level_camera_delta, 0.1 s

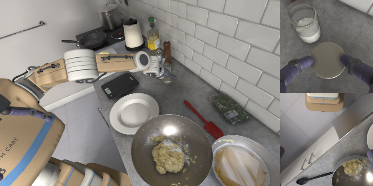R -323 281 160, 0 100 0, 33 0 94, 126, tips 0 -74 146, 0 74 147. L 56 540 635, 31 77 56, 88 0 -48, 42, tips 0 30 145, 0 -29 146. Camera 649, -12 70 70, 98 17 0

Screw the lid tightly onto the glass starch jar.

R500500500500500500500 L501475532501470500485t500476492i500534486
